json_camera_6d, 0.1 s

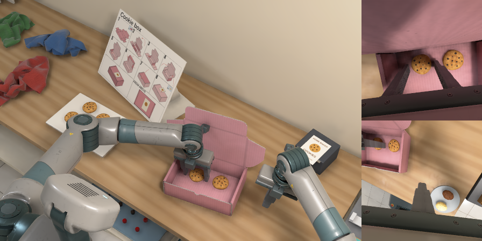R 266 253 1660, -14 54 83, 91 39 -10, 0. L 56 191 1918, 9 54 84, 93 27 -27, 69. Base. Camera 1581, -2 -67 -75
{"right": {"position": [0.266, 0.253, 1.660], "rotation": [0.380, -0.744, 0.550, 0.915, 0.391, -0.104], "gripper": 0.000}, "left": {"position": [0.056, 0.191, 1.918], "rotation": [0.370, -0.799, 0.475, 0.925, 0.269, -0.267], "gripper": 0.069}, "base": [0.000, 0.000, 0.000]}

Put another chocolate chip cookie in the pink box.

{"right": {"position": [0.265, 0.253, 1.660], "rotation": [0.380, -0.744, 0.550, 0.915, 0.390, -0.105], "gripper": 0.000}, "left": {"position": [0.049, 0.147, 1.873], "rotation": [0.369, -0.800, 0.474, 0.925, 0.268, -0.268], "gripper": 0.069}, "base": [0.000, 0.000, 0.000]}
